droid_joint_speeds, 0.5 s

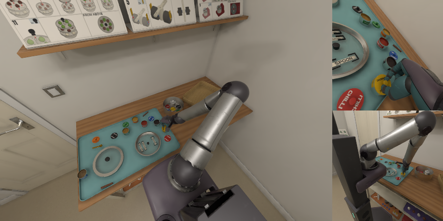R joints 68 61 41 121 -8 -7 -66, 436 -108 917, 1 0 -100, 91 41 1, 3, tips 16 33 124, 17 57 125, 6 45 63, -10 43 56, -22 42 50. Torso joints 826. Base. Camera 6 116 1707, 56 -31 -77, -48 -88 0

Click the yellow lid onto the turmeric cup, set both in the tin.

[0.13, -0.39, 0.21, 0.11, 0.10, 0.25, 0.14, 1.00, 0.000, 0.000, 0.000, 0.000, 0.000, 0.000, 0.000, 0.000, 0.000, 0.000, 0.000, 0.000, 0.000, 0.000, 0.000, 0.001, 0.000, 0.000, 0.000]
